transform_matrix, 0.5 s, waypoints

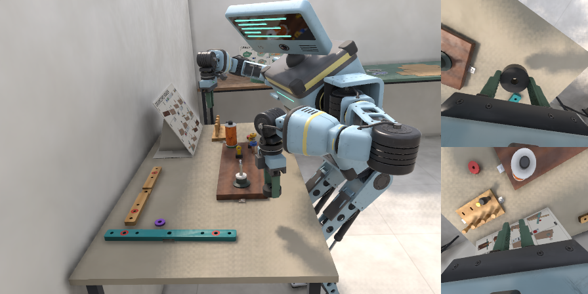R 411 -339 211, 0 1 -100, 50 87 0, 20. L 352 336 117, 0 0 -100, -1 100 0, 55. Base. Camera 640 1151 617, -16 -91 -38, -98 20 -7
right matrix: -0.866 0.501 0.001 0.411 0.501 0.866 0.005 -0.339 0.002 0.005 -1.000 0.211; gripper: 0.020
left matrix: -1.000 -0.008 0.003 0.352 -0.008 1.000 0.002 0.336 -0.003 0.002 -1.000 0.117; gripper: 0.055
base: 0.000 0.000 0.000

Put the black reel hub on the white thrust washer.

right matrix: -0.866 0.501 0.001 0.411 0.501 0.866 0.006 -0.340 0.002 0.006 -1.000 0.211
left matrix: -1.000 -0.006 0.003 0.386 -0.006 1.000 -0.002 0.152 -0.003 -0.002 -1.000 0.174; gripper: 0.045
